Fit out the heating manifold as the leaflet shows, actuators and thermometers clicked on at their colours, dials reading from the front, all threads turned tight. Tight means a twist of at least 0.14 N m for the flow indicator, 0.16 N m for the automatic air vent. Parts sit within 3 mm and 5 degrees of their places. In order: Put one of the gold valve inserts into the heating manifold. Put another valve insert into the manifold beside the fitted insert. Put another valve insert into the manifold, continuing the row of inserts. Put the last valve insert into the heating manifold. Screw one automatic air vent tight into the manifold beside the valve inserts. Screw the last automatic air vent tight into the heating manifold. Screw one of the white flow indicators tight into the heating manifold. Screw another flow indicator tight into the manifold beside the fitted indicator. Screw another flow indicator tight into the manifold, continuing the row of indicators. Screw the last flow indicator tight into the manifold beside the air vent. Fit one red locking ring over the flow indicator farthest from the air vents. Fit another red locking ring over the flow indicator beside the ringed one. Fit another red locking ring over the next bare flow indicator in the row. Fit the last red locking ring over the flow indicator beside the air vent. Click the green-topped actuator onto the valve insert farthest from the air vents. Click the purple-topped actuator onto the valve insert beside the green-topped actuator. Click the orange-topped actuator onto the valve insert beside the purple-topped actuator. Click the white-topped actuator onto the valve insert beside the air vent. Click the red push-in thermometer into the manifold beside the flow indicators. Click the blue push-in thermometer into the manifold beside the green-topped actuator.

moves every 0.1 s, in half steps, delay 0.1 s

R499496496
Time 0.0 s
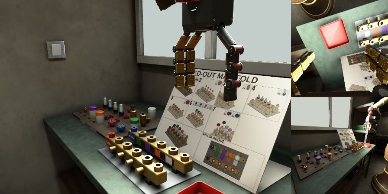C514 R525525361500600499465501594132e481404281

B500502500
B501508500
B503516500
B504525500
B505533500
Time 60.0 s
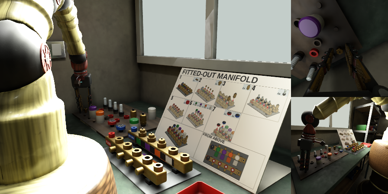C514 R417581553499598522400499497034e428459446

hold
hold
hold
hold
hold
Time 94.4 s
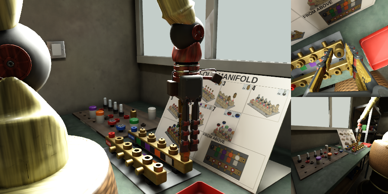C514 R522565398499600500527500404036e471410366

hold
hold
hold
hold
hold
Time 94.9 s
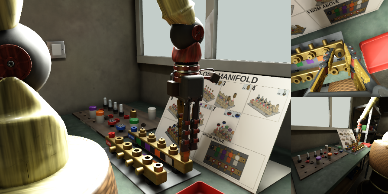C514 R522565398499600500532500405028e471410366

hold
hold
hold
hold
hold
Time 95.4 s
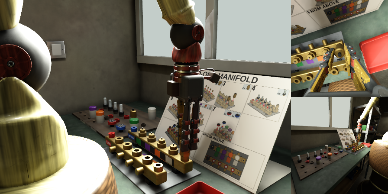C514 R522565398499600500532500405027e471410366

hold
R499496496500550500500
R499496496500598500500
R499496496500620500500
R499496496500624500500
R497496497500624500500
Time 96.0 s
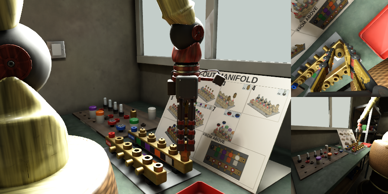C514 R522565398499600500477500403027e471410366

R497496497500624500500
R499496499500624500500
R499496499500624500500
R499496499500622500500
R499496499500622500500
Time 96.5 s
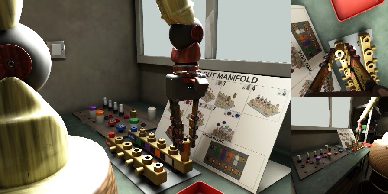C514 R522565398500600500402500480027e471410366

R500496497500624500500
R500496497500624500500
R500496497500624500500
R500496497500622500500
R500496497500622500500
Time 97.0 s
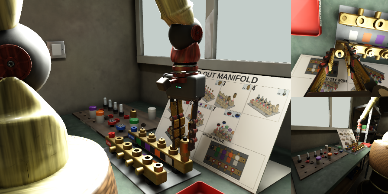C514 R522565398500600499439500579027e471410366

R500496497500622500500
R500496497500624500500
R500496497500624500500
R500496497500624500500
R501496496500622500500
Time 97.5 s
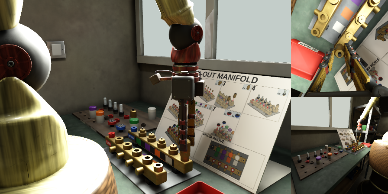C514 R522565398499600499545501589027e471410366

R501496496500622500500
R501496496500624500500
R501496496500624500500
R501496496500622500500
R499496496500622500500
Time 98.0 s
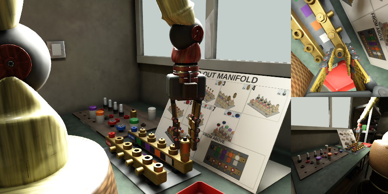C514 R522566398499600500600501498027e471410366

R499496496500616500510
R499496496500574500509
R499496496500528500500
hold
hold
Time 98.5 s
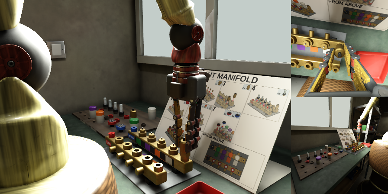C514 R522566398499600500570501429027e471410366

hold
hold
hold
R499498499500492500500
R499498499500450500500
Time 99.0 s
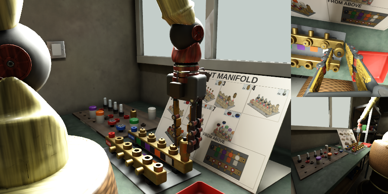C514 R522565398499600500570501429036e471410366

R500498497500406500500
R500498497500384500500
R497496497500382500500
R497496497500380500500
R499496496500380500500
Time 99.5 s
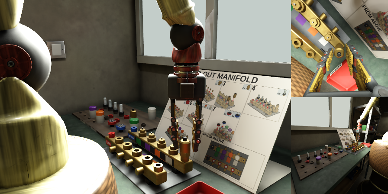C514 R522566398499600499600501499036e471410366

R500498497500380500500
R500498497501380501500
R499498499501380501500
R499496499500388500486
R497496497501428499500
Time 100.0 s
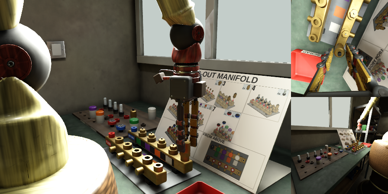C514 R522566398499600499547501588036e472410366

Re497508500
R500498497500496500500
hold
hold
hold
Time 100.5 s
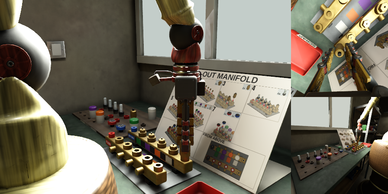C514 R522566398500600499516501599029e471411366

hold
hold
hold
R497496497500508500500
R497496497500540500500
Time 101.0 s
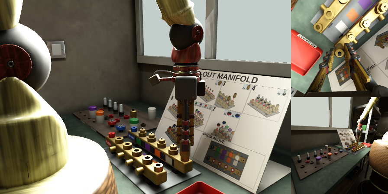C514 R522566398500600499517501599027e471411366

R497496497500576500500
R497496497500594500500
R499496499500598500500
R499496499500598500500
R499496499500598500500
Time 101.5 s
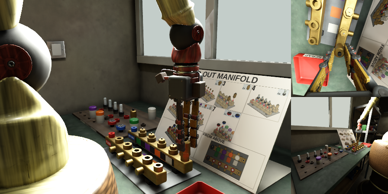C514 R522566398499600499572501569027e471411366

R499496499500600500500
R499496499500600500500
R500496497500600500500
R500498497500598500500
R500498497500590500500
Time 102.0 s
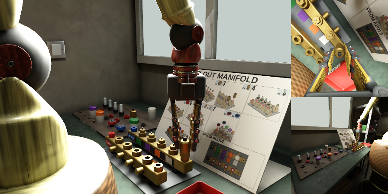C514 R522566398499600500599501487027e471411366

R500498497500580500500
R500496497500560500500
R499498496500542500500
R500498497500524500500
hold
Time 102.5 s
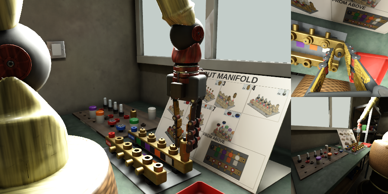C514 R522566398499600500574501432027e471411366

hold
R500496497500504500500
R500496497500504500510
R499496496501504499509
hold
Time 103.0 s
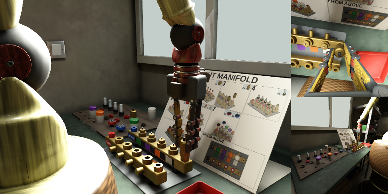C514 R522566398499600500570501429027e472411366

hold
hold
hold
R499498499
hold
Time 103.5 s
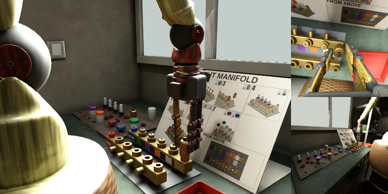C514 R522565397499600500569501428036e471410366

R499498499500492500500
R500496497500450500500
R499496496500404500500
R499498496500382500500
R499498499500378500500
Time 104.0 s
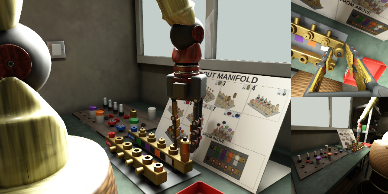C514 R522565398499600500590501456036e471411366

R499498499500378500500
R499496499501378499500
R499496496501376499500
R499496496500376500500
R500498497500378500500
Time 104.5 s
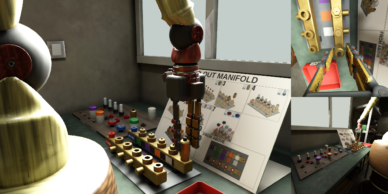C514 R522566398500600500579500561036e471410366

R500498500500378500500
R499498499500378500500
R497496497500376500500
R499496496500376500500
R500496497500378500500
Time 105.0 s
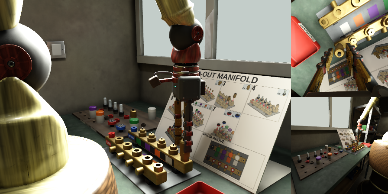C514 R522566398500600500479500598036e471411366

R500498497500378500500
R499498499500378500500
R497498497500378500500
R497496497500376500500
R500496497501376499500
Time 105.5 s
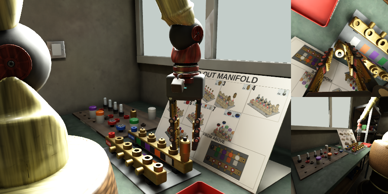C514 R522566398500600499403500524036e471411366

R500498497501378499500
R500498497500378500500
R499496499500378500500
R499496499500376500500
R497498497500376500500
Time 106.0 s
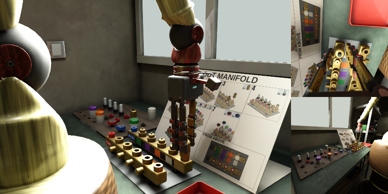C514 R522566398500600500436500423036e471410366

R499498496500378500500
R500496497500386500483
R499496499500426500500
hold
hold
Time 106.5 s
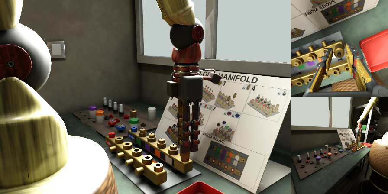C514 R522566398499600500529500404036e471411366

hold
hold
hold
hold
R499498496500500500491
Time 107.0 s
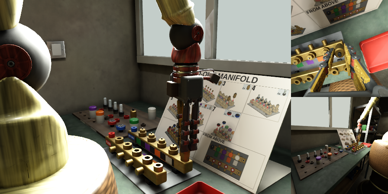C514 R522566398499600500530500405027e471411366

hold
hold
hold
hold
hold
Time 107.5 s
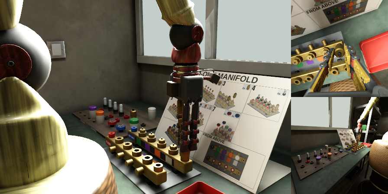C514 R522566398499600500530500405027e471411366

hold
R500498497500548500500
R500498497500598500500
R499498496500624500500
R500498497500628500500
R497498497500628500500
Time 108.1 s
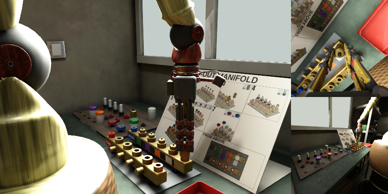C514 R522566398499600500466500406027e471411366

R500498497500626500500
R500498497500626500500
R500498497500626500500
R500498497500628500500
R499498499500628500500
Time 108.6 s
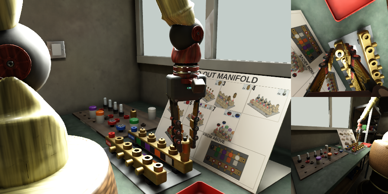C514 R522566398500600500401500490028e471410366

R499498496500626500500
R499498499500626500500
R500498497500626500500
R500498497500628500500
R500498497500628500500
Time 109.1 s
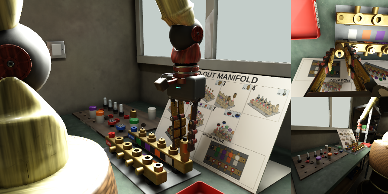C514 R522566398499600500447500585028e471410366

R500498497500628500500
R500496497500626500500
R500496497500626500500
R500496497499626499500
R500498497499628499500
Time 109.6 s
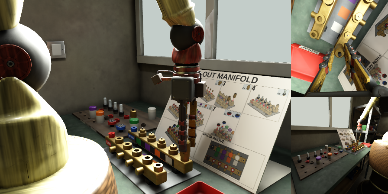C514 R522566398499600500553501585028e472411366

R500498497500628500500
R500498497500626500500
R500498497500626500500
R500498497499626499500
R500498497500628500500
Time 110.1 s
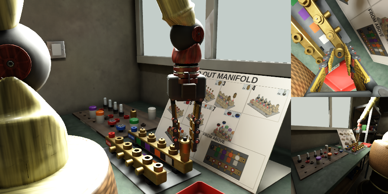C514 R522566398499600500599501489027e472411366

R499498496500620500510
R500496497500578500508
R499496496499532499500
hold
hold
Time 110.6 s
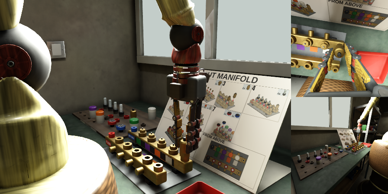C514 R522566398499600500570500429033e472410366

hold
R499498499500492500500
R499498499500450500500
R500498497500404500500
R500496497500382500500
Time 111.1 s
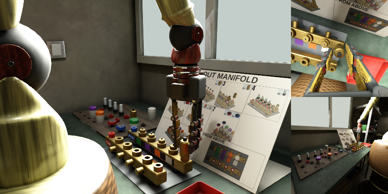C514 R522566398499600499585500448036e472410366

R500496497501378501500
R497496497501378501500
R497498497500378500500
R499498499501376499500
R500498497500376500500
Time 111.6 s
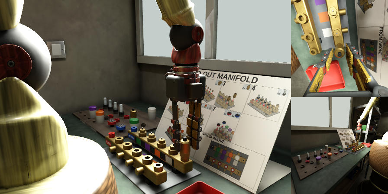C514 R522566398499600499585501553036e472410366

R500496497500378500500
R500496497500378500500
R500496497500378500500
R497498497500378500500
R497498497500376500500
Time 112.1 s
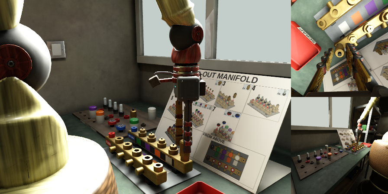C514 R522566398500600499500501600036e472410366

R500498497500376500500
R500496497501378501500
R499496499501378501500
R499498499501378499500
R499498499501376499500
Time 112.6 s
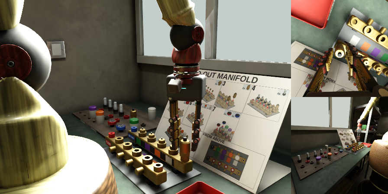C514 R522566398499600500406499533036e472410366

R499496496500376500500
R500496497500378500500
R500498497500378500500
R499498499501376499500
R497496497501376499500
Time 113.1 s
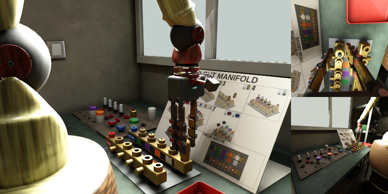C514 R522566398499600500429499429036e472411366

R497496497500378500500
R497498497500378500500
R500498497500386500483
R500498497501426499500
hold
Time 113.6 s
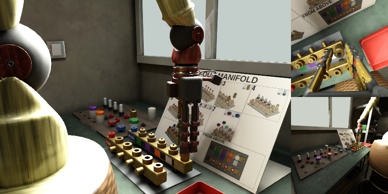C514 R522566398499600500527500404036e472411366

R497496497500496500500
hold
hold
hold
hold
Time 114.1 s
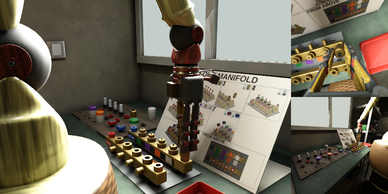C514 R522566398499600500532500405027e472411366

hold
hold
hold
hold
R499496496500550500500
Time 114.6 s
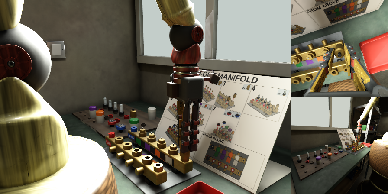C514 R522566398499600500532500405027e472411366

R499496496500600500500
R499496496500624500500
R500498497500628500500
R499498496500628500500
R500498497499626501500
